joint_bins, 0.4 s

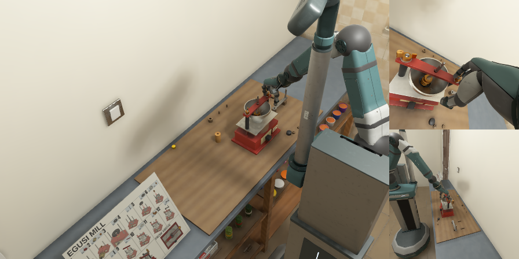R joints -70 24 120 -1 0, 227 495 244, 0 0 -100, 35 94 0, 41, tips 16 8 124, 15 86 125, 6 43 74. Torso joints 739. Base. Camera -890 -193 1378, 48 52 -71, 67 -74 -8

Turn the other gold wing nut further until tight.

129 131 122 131 129 109 128 128 128 128 128 128 128 128 128 128 128 128 128
